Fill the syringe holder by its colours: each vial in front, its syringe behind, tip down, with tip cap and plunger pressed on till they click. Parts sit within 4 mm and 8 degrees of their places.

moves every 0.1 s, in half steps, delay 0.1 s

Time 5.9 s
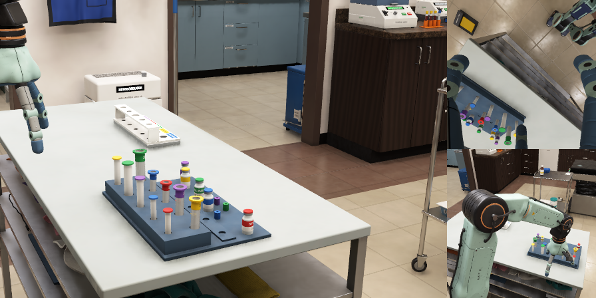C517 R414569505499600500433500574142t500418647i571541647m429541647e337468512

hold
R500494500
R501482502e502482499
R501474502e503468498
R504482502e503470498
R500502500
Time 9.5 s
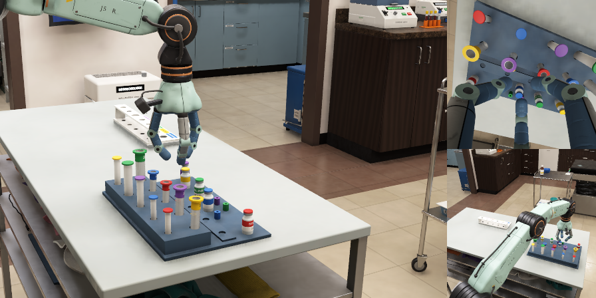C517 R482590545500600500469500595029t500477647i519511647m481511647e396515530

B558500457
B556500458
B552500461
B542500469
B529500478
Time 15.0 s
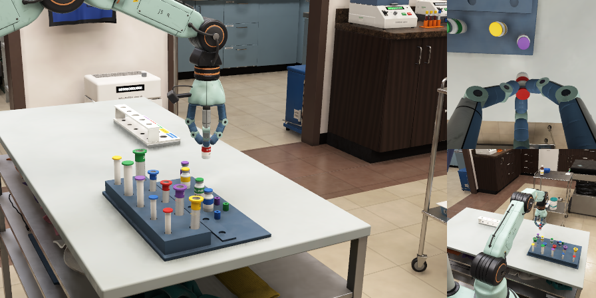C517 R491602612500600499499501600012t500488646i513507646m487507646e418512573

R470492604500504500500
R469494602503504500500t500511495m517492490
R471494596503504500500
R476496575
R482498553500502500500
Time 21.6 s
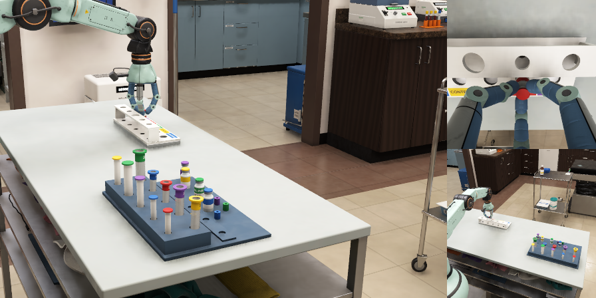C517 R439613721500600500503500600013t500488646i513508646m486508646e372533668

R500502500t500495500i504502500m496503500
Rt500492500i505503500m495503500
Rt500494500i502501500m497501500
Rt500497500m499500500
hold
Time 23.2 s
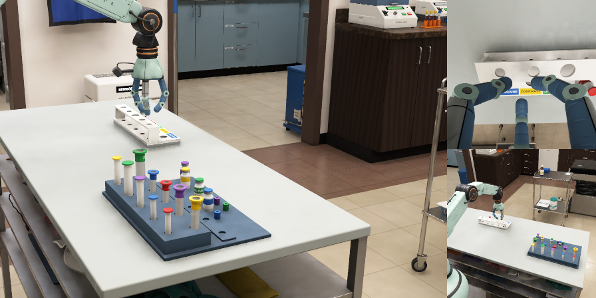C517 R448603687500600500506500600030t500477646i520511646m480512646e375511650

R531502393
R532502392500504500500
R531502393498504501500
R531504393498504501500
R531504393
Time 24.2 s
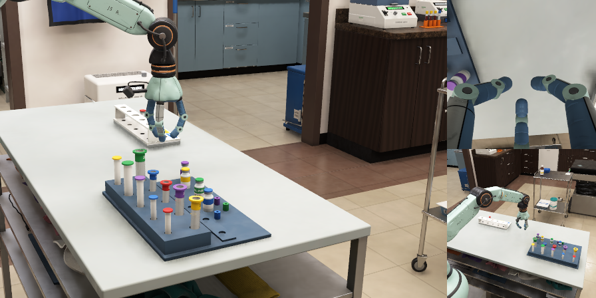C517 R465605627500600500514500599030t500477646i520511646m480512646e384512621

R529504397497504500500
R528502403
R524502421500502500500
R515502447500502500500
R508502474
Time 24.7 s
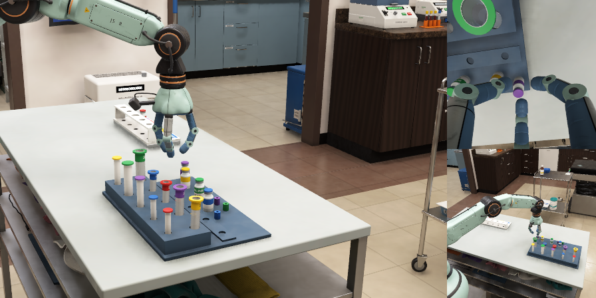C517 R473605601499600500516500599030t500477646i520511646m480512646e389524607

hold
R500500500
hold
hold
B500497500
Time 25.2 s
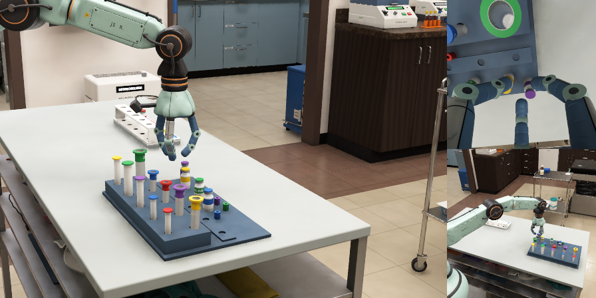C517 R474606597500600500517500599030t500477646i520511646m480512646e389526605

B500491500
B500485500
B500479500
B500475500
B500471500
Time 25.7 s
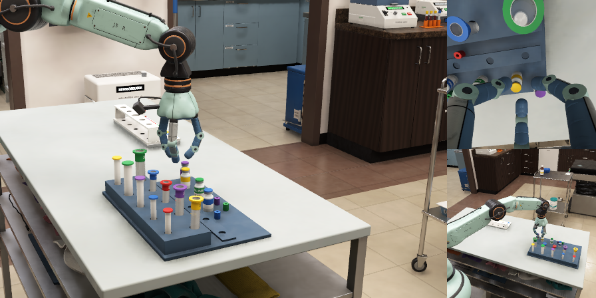C517 R477605592500600500517500599030t500477646i520511646m480512646e392526600

B500468500
B500466500
B500466500
B500466500
B500468500
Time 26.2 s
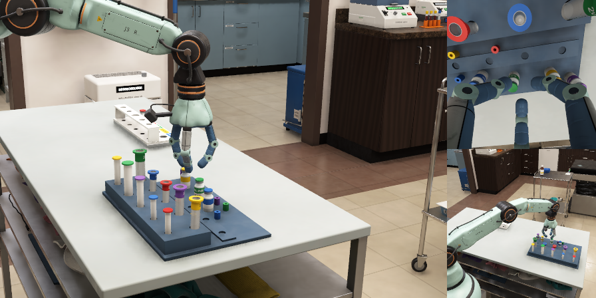C517 R485606576500600500517500599030t500477646i520511646m480512646e401526585

B500469500
B500473500
B500478500
B500482500
B500488500
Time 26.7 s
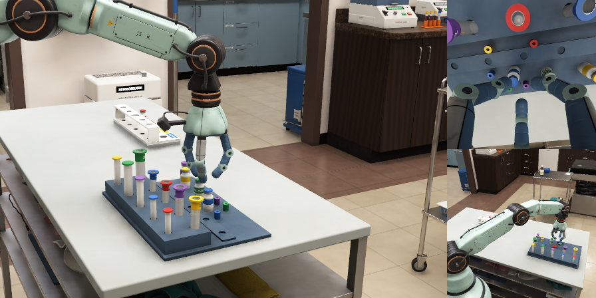C517 R493606562500600500517500599030t500477646i520511646m480512646e408526571

B500494500
hold
hold
hold
hold
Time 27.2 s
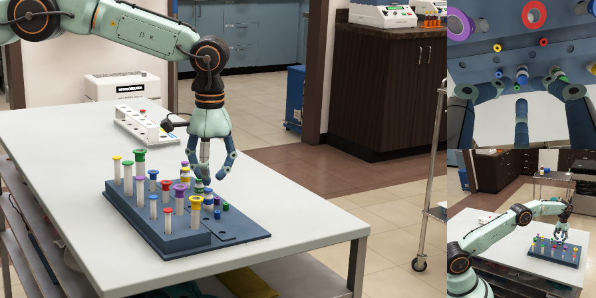C517 R495606560500600500517500599030t500477646i520511646m480512646e410526568

R500504500
R498516501
R498532501
R500536500
R500532500t500504500i496498500m504498500
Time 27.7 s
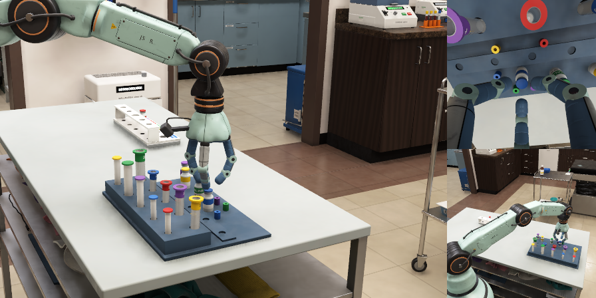C517 R494609560500600500517500599030t500477646i520511646m480512646e410527568

R500518500
R500508500t500504500m504497500
R500502500t500504500i496498500m504497500
Rt500504500m504497500
Rt500504500i496498500m504498500
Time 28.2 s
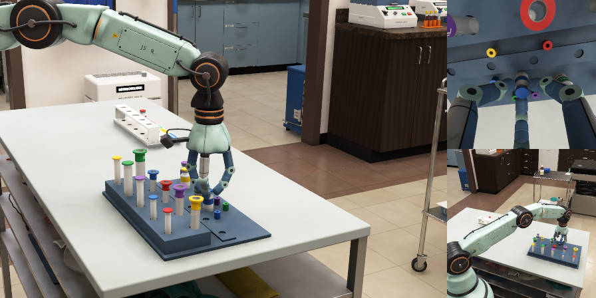C517 R494614560500600500517500599020t500482646i516509646m485509647e411529568

Rt500505500i496498500m504497500
Rt500503499i496498498m504498498
Rt500507496i490494494m510494494
Rt500511493i485491490m516491489
Rt500512494i485491491
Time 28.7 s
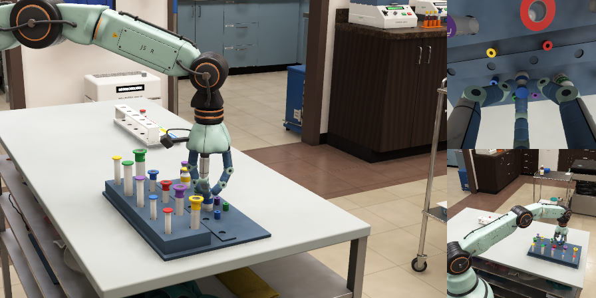C517 R494614560500600500517500599013t500486646i513508646m488507646e411529568

R500496500t500511494m515492491
R500474500
R498448507
R490430530
R483428557
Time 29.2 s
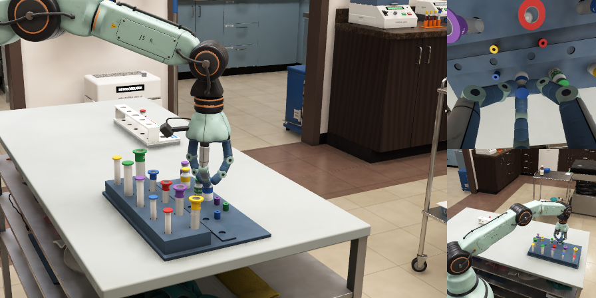C517 R494606561500600500517500599012t500486646i513507646m488506646e410526568

R477450584500498500500
R472478600500494500500
R468492605501494502500
R468498605501496502500
R469500607500496500500
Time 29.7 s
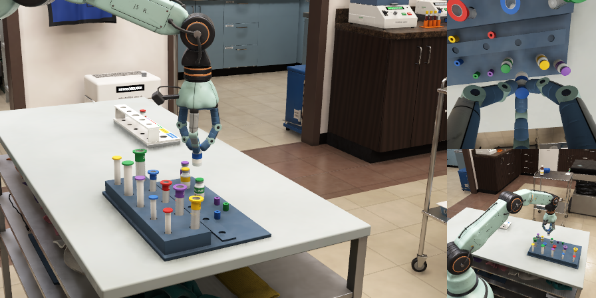C517 R487597586500600500514500599012t500486646i513507646m488506646e404510580

R469500607500496500500
R471498609501496502500
R469498607501496502500
R468500608
R468500608500496500500
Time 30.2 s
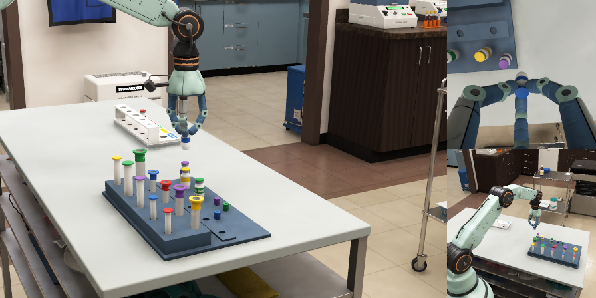C517 R478597616500600499510501599012t500486646i513507646m488506646e400506595

R468500608
R468500605503496500500
R469500607503496500500
R469500607500496500500
R469500607500496500500
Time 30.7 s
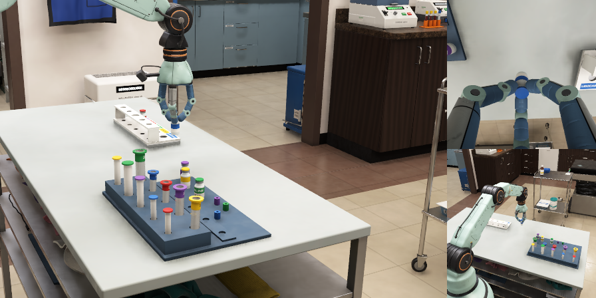C517 R470597645500600500507500600012t500486646i513507646m488506646e396507609

R468500605501496502500
R468500608503496500500
R469504607502496499500
R472520597500496500500
R474536586500496500500m514493492
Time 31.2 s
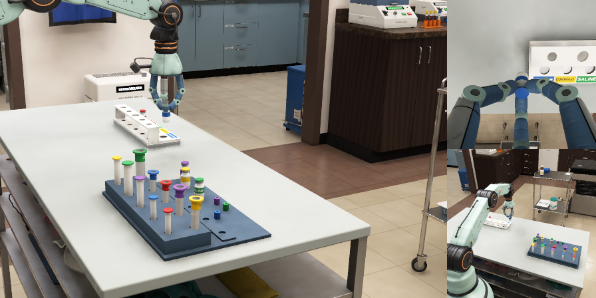C517 R461597675500600500503500600012t500486646i513507646m488506646e392517624

R484544556
R493542525
R499526506
R500508500
hold
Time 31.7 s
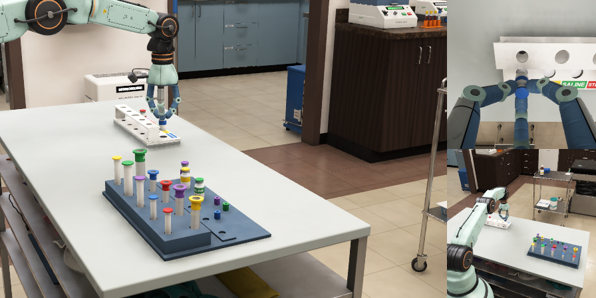C517 R458607685500600499502501600012t500486646i513507646m488506646e392531632

hold
R503518500501500502500
R504534502500500503500
R504534502
R501522502
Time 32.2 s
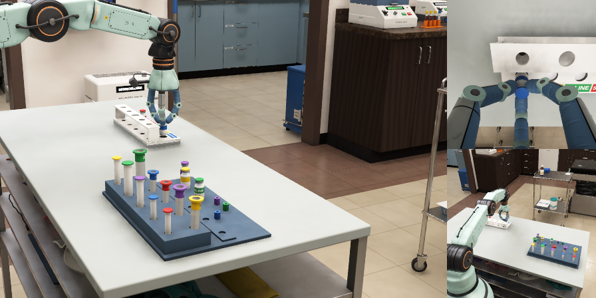C517 R459611685499600499502501600012t500486646i513507646m488506646e392535632

R500510500
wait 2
Rt500508496i488494494m511495495
Rt500503499i496498498m504498498
Rt500499500i501500500m499500500
Rt500497500i503501500m497501500
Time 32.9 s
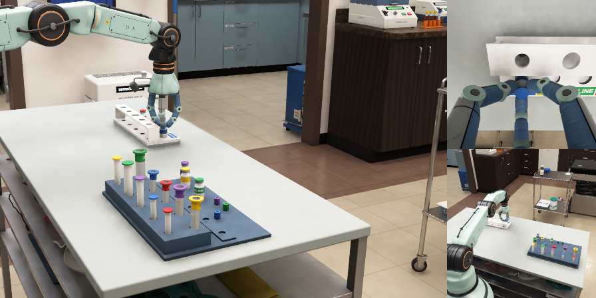C517 R459613686499600499502501600014t500485646i514508646m488507646e393538632

Rt500496500i503502500m497502500
hold
Ri501501500m497502500
Rt500499500i501501500
Rt500498500
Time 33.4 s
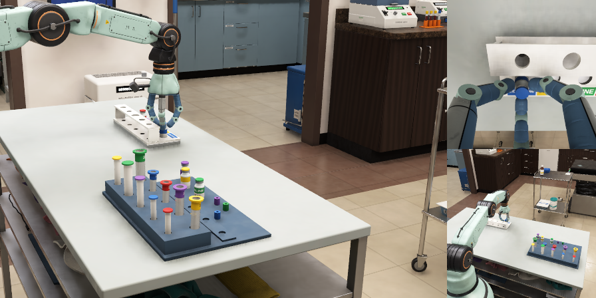C517 R459613686499600499502501600022t500481646i517510646m484509646e393538632

Rm499501500
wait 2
R502476496t500498501i502501501m497501501
R504456485
R513460451i502501500
R524478415t500499500m499501500
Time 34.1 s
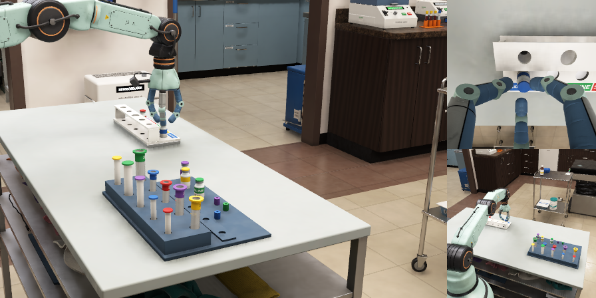C517 R459609684499600499501501600028t500478647i519511647m481511647e393533631

R529488397500502500500
R529494394500504500500
R529498394500504500500
R529502394500504500500
R531502393499504498500
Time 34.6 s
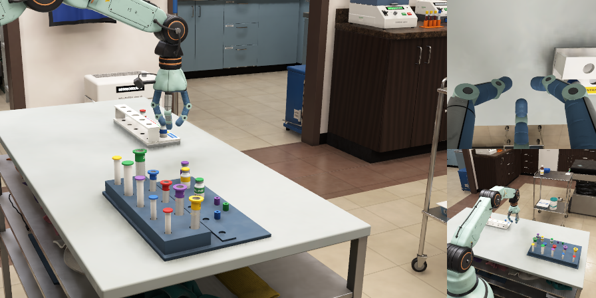C517 R466605658499600500504500600030t500477647i520511646m480511647e396515617

R530502396
R530500396498502501500
R531502393498504501500
R529504394
R529502397499502498500
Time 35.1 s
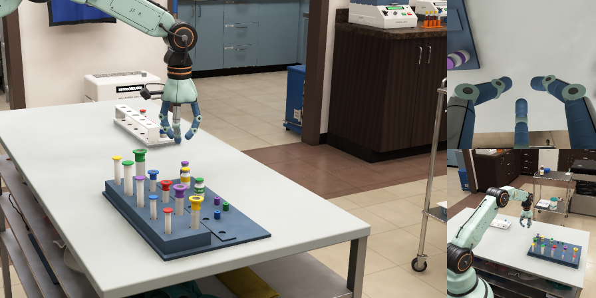C517 R475606628499600500507500600030t500477647i520511646m480512647e400510603

R530500396499504498500
R530502396
R529502394500502500500
R529502397500504500500
R529502397
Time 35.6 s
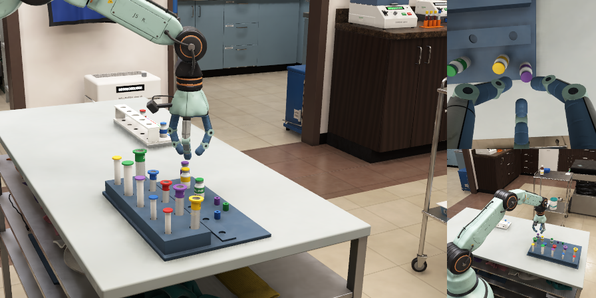C517 R483606599499600500509500600030t500477647i520511646m480512647e404511588

R527502405499502498500
R520502423
R515502447
R508502474
R502500493500502500500
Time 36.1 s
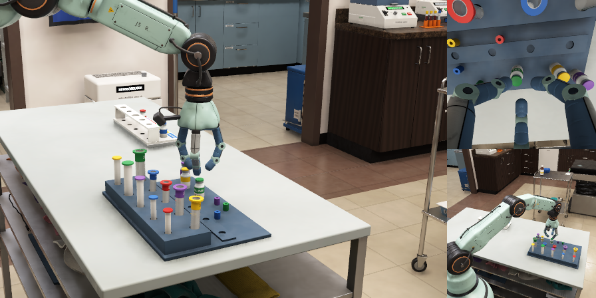C517 R489607576500600500511500599030t500477647i520511646m480512647e407516577

hold
hold
hold
hold
R500514500
R499528498
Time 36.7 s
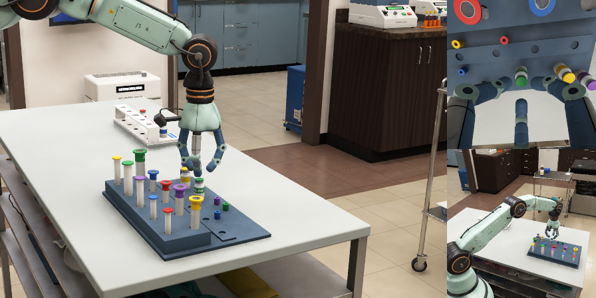C517 R489607576500600500512500599030t500477647i520511646m480512647e407516576

R499530498
R500526500499500498500t500505500i496498500m505497500
R500518500
R500508500t500505500i496498500m505497500
Rt500505500i496498500m505497500
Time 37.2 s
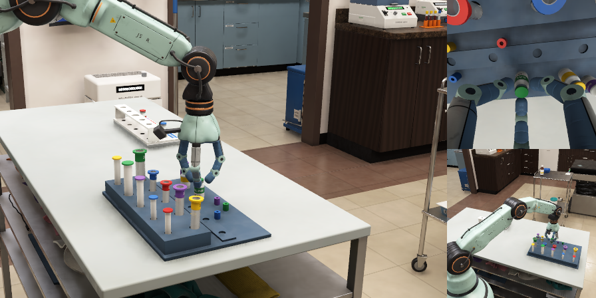C517 R489614575500600500512500599023t500481647i517510646m483510647e408519576

Rt500505500i496498500m505497500
R500500500t500505500i496498500m505497500
Rt500502499i498498499m504498498
Rt500507496i491495495m510495494
Rt500512493i485491491m515491490
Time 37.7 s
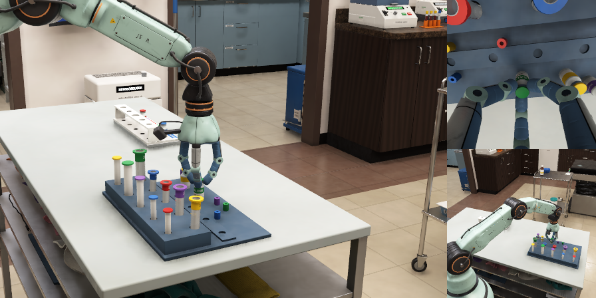C517 R489614575500600500512500599015t500485647i514508647m487507648e408519576

Rt500513493i484491490m516491490
hold
R500496500
R500476503
R499454508
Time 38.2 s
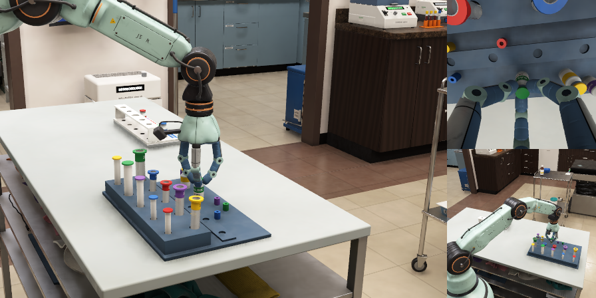C517 R489614575500600500512500599012t500487646i513508646m488507646e408519576

R489440533
R479438560
R475452581498498501500
R473470592
R471484599501498502500
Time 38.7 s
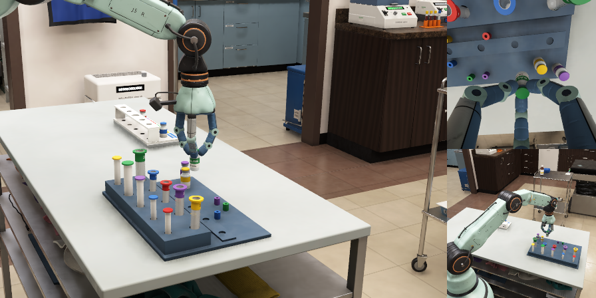C517 R485600587501600499511501599012t500487646i513508646m488507646e403509582

R472490600501496502500
R470496601
R470500601501498502500
R471500599503498500500
R471498599502498499500
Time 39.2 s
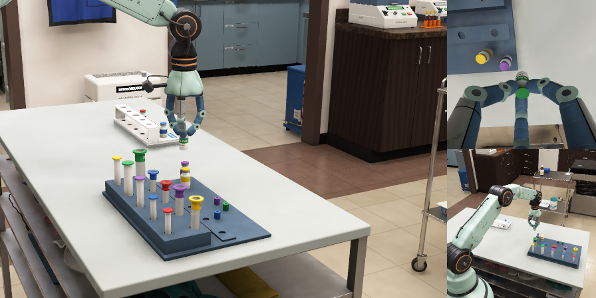C517 R477597615500600499509501600012t500487646i513508646m488507646e399505596

R471498599500498500500
R471500599501496502500
R471500599
R471500599500498500500
R469500600500498500500
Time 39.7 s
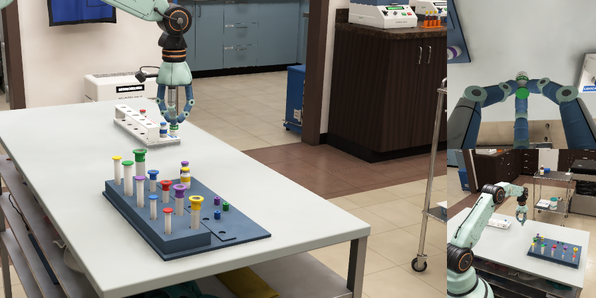C517 R469597642500600500507500600012t500487646i513508646m488507646e395506609

R470500601
R471500599503498500500
R471500599503496500500
R471500596
R472500590500498500500
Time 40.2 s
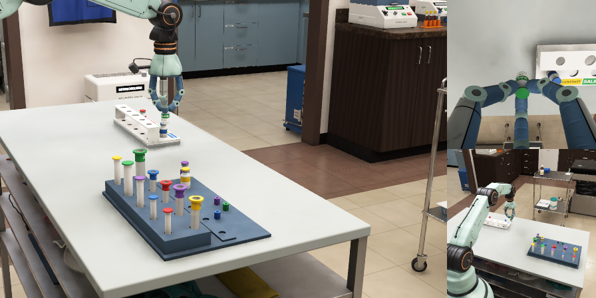C517 R461597670500600500504500600012t500487646i513508646m488507646e392514622

R478500571
R487502547
R494502522
R498500507
hold
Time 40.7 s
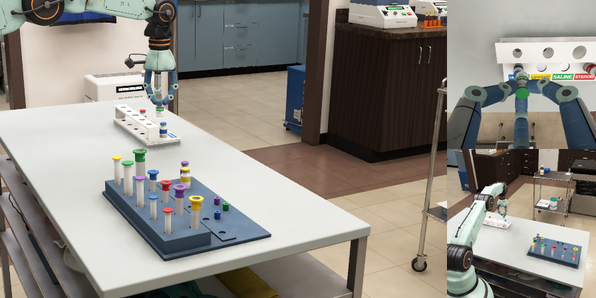C517 R456597686500600499504501600012t500487646i513508646m488507646e390526631

hold
B500501500
B500505500
B501511500
B501519500
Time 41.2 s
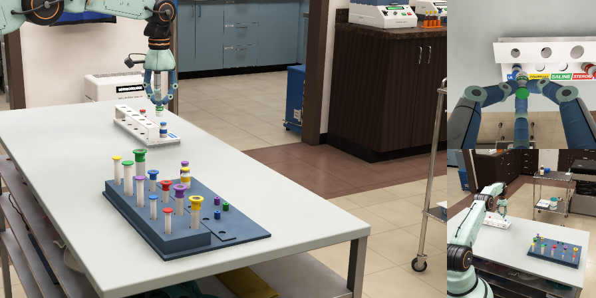C517 R456597687500600500503500600012t500487646i513508646m488507646e389525632

B501526500
B502530500
B502531500
B502530500
B501527500
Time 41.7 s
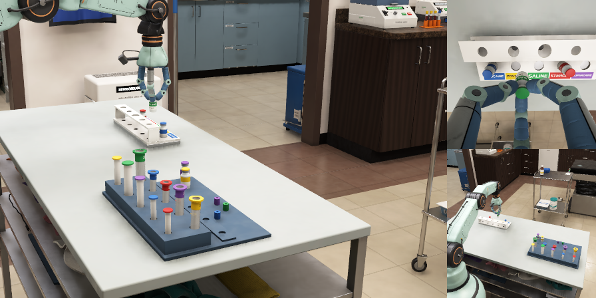C517 R449597701500600500503500600012t500487646i513508646m488507646e384525645

B501522500
Ri485490491m516493491 B501514500
B501506500
hold
hold
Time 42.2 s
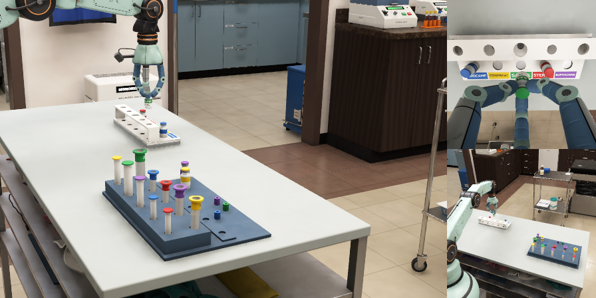C517 R445597709500600500503500600012t500487646i513507646m489507646e379525654

hold
hold
hold
hold
R500522500
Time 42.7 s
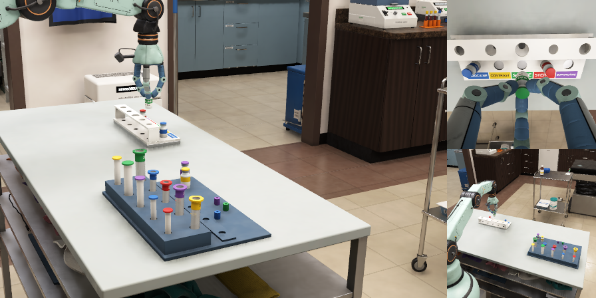C517 R446597709500600500503500600012t500487646i514507646m489507646e379525654

R498542501
R498546501
R498540501
R500522500
R500506500i484491491m515492491
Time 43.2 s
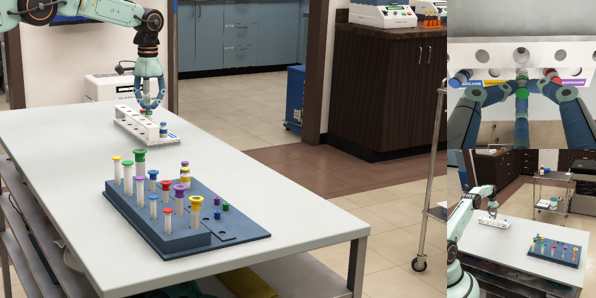C517 R445607709500600500503500600012t500487646i514507646m489507646e380528654

hold
hold
R501518502
R503534500500500497500
R503534500
